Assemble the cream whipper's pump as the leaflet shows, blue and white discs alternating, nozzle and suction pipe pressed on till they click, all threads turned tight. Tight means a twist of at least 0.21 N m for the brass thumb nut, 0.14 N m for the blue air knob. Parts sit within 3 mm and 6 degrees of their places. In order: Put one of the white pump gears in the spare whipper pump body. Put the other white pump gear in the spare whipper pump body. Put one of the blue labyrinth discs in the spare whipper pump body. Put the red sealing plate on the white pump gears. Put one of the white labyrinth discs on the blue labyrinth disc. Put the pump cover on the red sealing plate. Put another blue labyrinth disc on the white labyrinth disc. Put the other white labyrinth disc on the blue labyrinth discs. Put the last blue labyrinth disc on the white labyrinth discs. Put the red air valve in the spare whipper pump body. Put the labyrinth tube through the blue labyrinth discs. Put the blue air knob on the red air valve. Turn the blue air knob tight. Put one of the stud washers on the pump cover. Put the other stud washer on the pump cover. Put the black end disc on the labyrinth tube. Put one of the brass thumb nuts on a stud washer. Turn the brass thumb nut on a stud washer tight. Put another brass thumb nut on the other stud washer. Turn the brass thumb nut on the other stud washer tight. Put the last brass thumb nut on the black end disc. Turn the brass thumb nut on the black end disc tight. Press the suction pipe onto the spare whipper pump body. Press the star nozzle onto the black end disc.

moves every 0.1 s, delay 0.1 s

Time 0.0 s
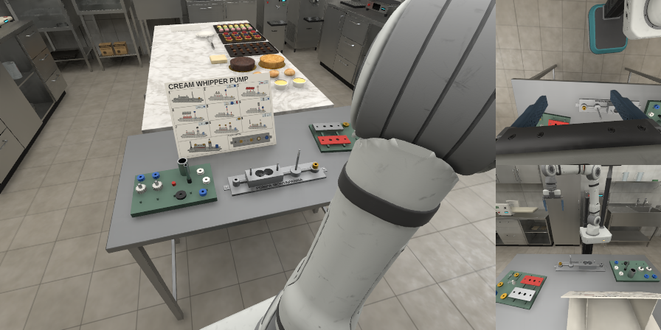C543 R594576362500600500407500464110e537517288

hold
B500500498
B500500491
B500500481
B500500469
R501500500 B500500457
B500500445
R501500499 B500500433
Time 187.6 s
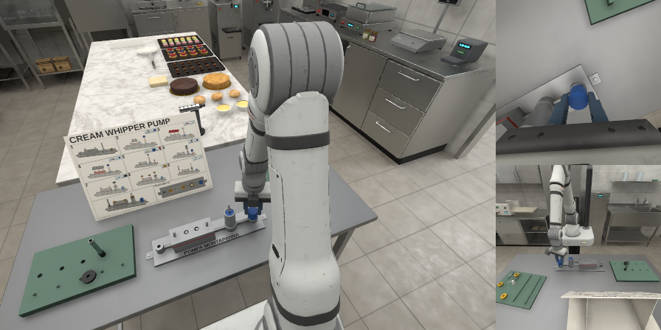C543 R508666369500600500600500496032e518527322

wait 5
R500498500500514500500
R500498500500529500500
R500499500500543500500
R500499500500551500500
R500499500500556500500
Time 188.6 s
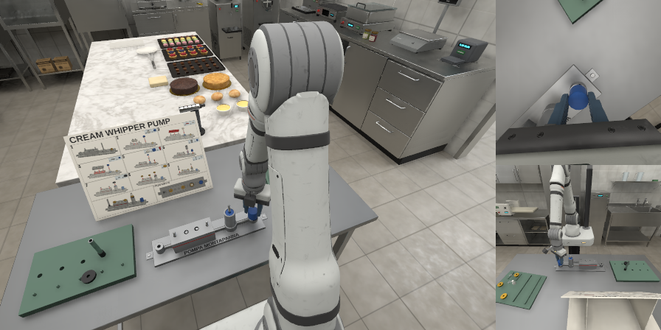C543 R508666369500600500588500452032e517527322

R500498500500557500500
R500499500500557500500
R500499500500557500500
R500499500500557500500
R500499500500557501500
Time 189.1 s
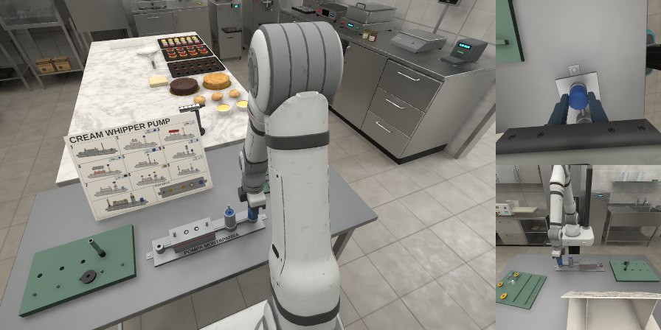C543 R508666369500600500506500400032e517527322

R500499500500557500500
R500499500500557500500
R500499500500557500500
R500499500500557500500
R500499500500557500500
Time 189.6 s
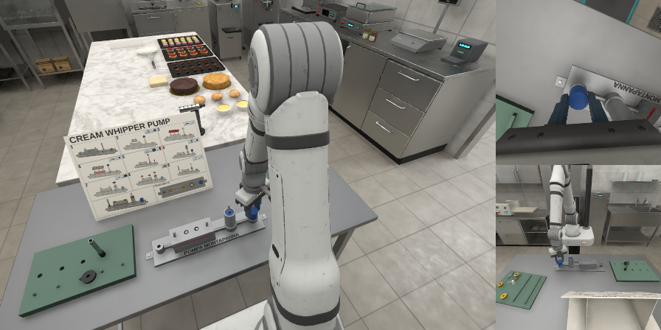C543 R508666369500600500418500443032e517527322

R500499500500557500500
R500499500500557500500
R500499500500557500500
R500498500500557500500
R500498500500557500500
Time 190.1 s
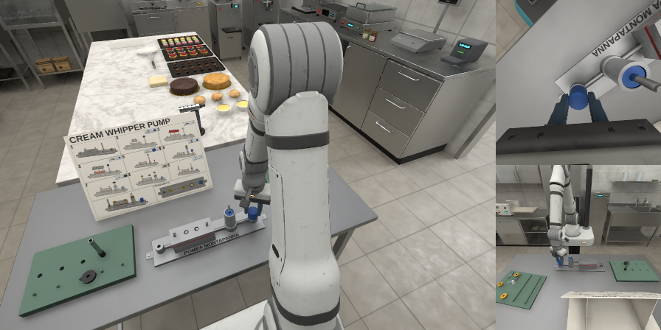C543 R508666369500600500408500540032e517528322

R500499500500557500500
R500499500500557500504
R500499500500557500500
R500499500500556500500
R500499500500556500500
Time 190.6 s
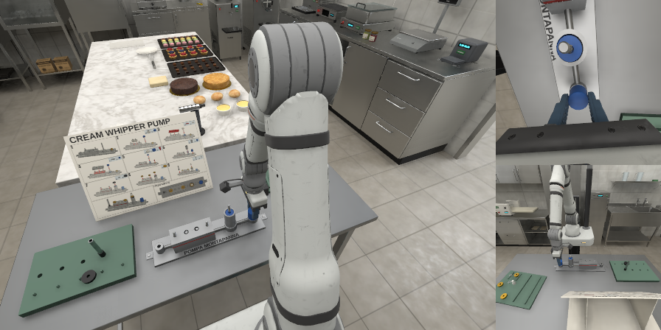C543 R508667369500600500486500599032e518528322

R500498500500557500500
R500499500500557500500
R500499500500555500500
R500498500500546500500
R500498500500534500510
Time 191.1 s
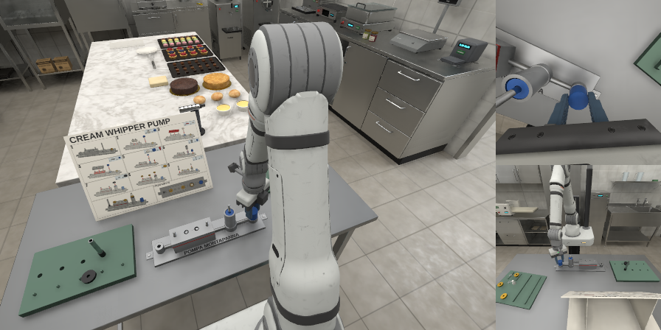C543 R508667369500600500575500566032e518528322

R500498500500520500500
hold
R500499500500490500500
R500501500500473500500
R500501500500458500500
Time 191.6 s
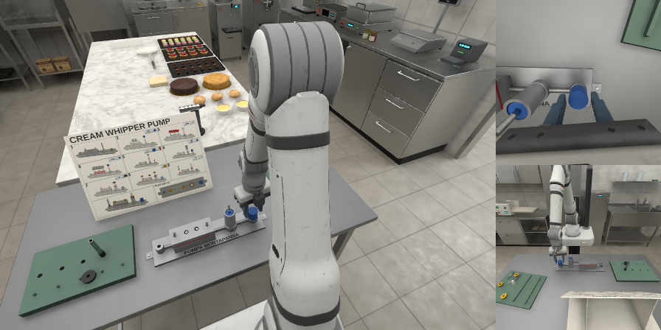C543 R508666370500600500584500555042e518527322

R500500499500448500500
R500499499500444500500
R500500500500443500500
R500500500500443500500
R500500500500443500500
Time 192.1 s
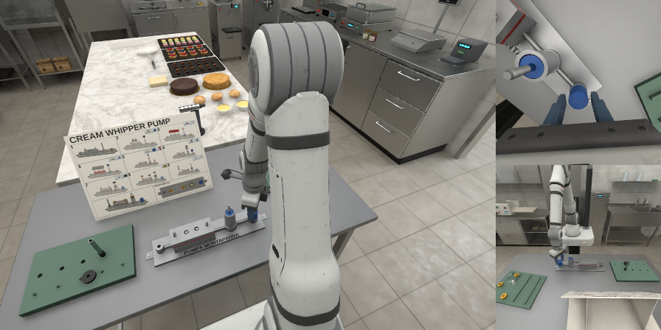C543 R508666370500600500505500600042e518527322

R500499500500443500500
R500500500500443500500
R500500500500443500500
R501500500500444500500
R501499500500444500500
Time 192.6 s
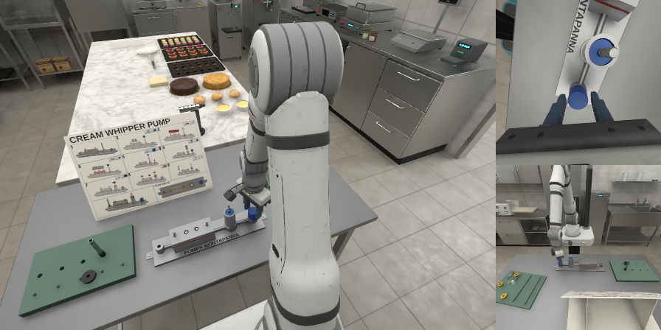C543 R508666369500600500417500556042e518527322

R500500500500443500500
R500500500500443500500
R500500500500443500500
R500499500501443500500
R500500500501443500500
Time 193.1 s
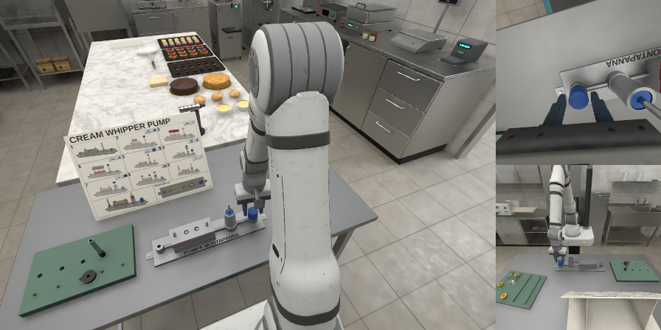C543 R508666370500600500409499459042e518527322

R500500499500443499500
R500500500500443499500
R500500500500443500500
R500500500500443500500
R500500500500443500500
